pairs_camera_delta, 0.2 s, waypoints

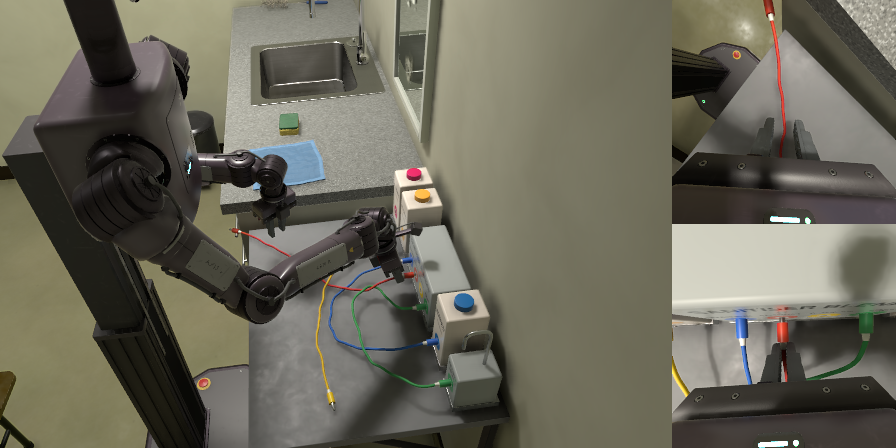R 158 132 1334, 36 66 66, 16 66 -74, 7. L -163 15 1443, -3 69 72, 73 -48 48, 26. Base. Camera 1057, -5 -74 -67

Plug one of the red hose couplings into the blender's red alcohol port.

R: position x=+22 y=-7 z=-3 rotation rx=+0.2 ry=+1.7 rz=-1.2 grip=-6 | L: rotation rx=+0.0 ry=+0.1 rz=+0.1 | base forward=+0 left=+0 turn_left=+0.0
